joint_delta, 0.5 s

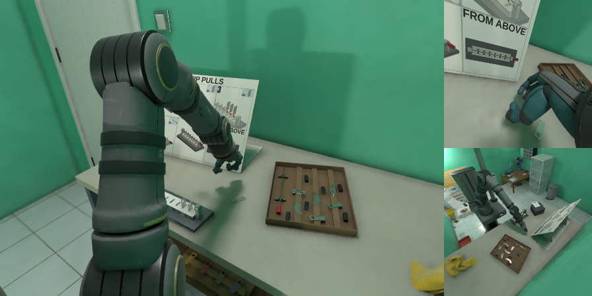R joints -36 25 -15 111 1 13 52, 508 196 46, -4 40 -92, 92 -35 -19, 12, tips 15 22 91, 14 57 91, 6 36 62. Torso joints 505. Base. Camera -45 -219 507, 70 53 -48, 58 -81 -5

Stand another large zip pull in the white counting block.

R060669074515499566962501t500500500i500500500m500500500
